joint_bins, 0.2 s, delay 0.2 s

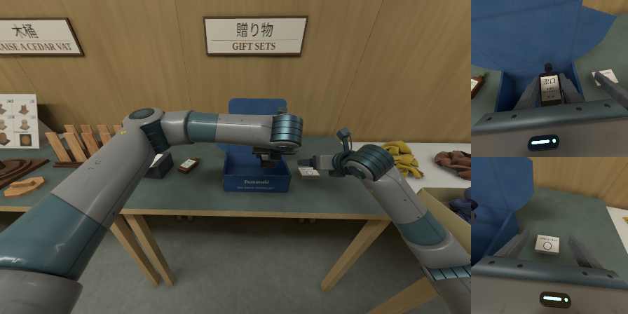R joints 48 39 -28 127 -147 94 39, 693 -260 923, 81 9 -57, 11 -99 0, 103. L joints 98 8 -86 106 -127 100 97, 668 -62 964, 72 5 -69, 7 -100 0, 53. Torso joints 547. Base. Head 6 33. Camera 144 7 1292, 83 8 -55, 10 -100 0

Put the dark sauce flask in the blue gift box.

128 128 128 128 128 128 128 205 120 128 122 127 119 123 130 79 128 128 128 128 128 128
